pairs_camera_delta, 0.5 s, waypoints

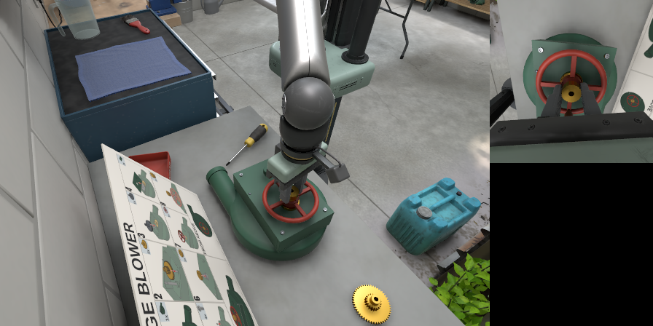R 98 61 587, 2 67 74, -78 48 -41, 29. Camera 629, -2 -67 -74

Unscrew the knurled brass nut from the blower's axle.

position x=+0 y=-1 z=-1 rotation rx=-1.0 ry=-42.1 rz=-46.4 grip=-28
